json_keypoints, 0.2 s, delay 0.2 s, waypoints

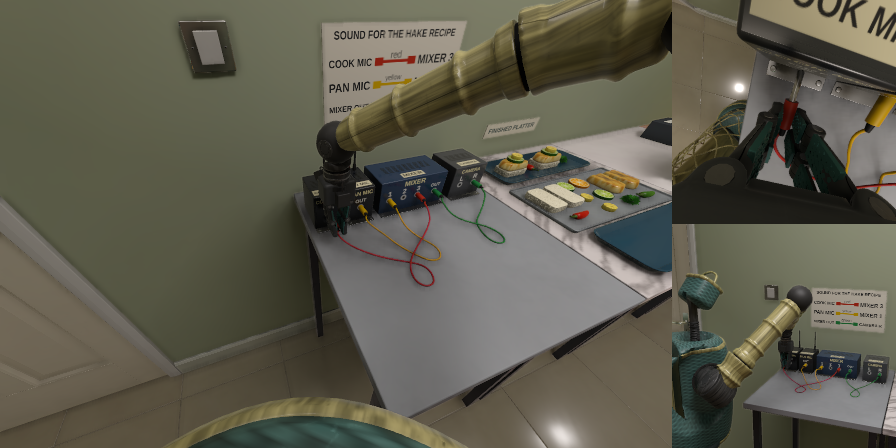R 616 201 59, -1 -1 -100, 65 -76 0, 14. Camera 130 28 504, 72 26 -65, 34 -94 0
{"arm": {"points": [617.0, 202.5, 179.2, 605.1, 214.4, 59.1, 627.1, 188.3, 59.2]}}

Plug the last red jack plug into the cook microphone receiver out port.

{"arm": {"points": [631.4, 213.2, 179.7, 624.5, 220.6, 59.8, 637.6, 205.2, 59.7]}}
